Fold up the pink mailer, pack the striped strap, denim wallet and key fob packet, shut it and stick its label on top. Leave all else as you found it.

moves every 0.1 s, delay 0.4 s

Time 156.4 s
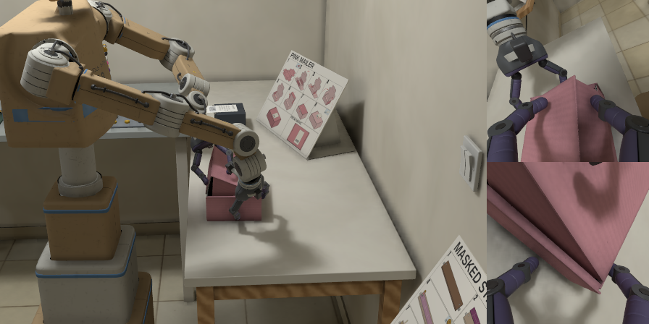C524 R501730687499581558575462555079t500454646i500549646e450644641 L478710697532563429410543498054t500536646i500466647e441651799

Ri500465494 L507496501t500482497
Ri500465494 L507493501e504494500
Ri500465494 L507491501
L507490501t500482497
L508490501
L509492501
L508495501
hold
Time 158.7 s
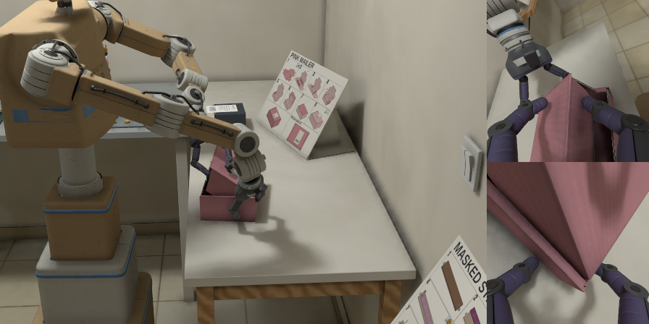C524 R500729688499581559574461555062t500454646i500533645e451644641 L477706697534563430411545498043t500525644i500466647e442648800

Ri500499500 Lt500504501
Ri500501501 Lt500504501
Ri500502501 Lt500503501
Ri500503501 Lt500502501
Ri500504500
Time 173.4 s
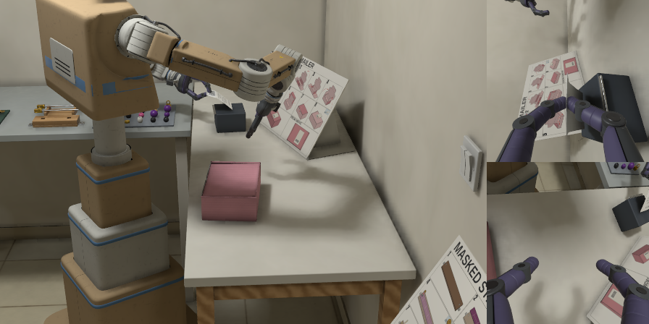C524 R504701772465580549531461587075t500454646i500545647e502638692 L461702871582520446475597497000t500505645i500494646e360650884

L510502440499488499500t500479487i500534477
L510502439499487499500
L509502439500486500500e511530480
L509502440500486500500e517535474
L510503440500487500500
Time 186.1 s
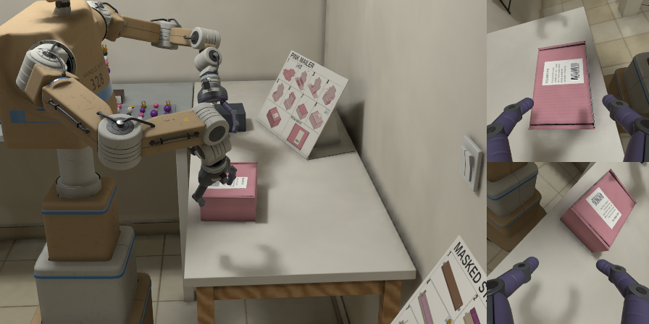C524 R479701652498580560574461555075t500454646i500545647e433638586 L476693738513576436402518501090t500554646i500447647e430640822

hold
hold
hold
hold
hold
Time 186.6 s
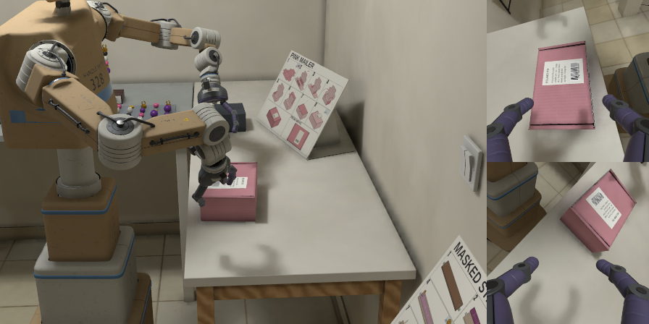C524 R479701652498580560574461555075t500454646i500545647e433638586 L476693738513576436402518501090t500554646i500447647e430640822

done
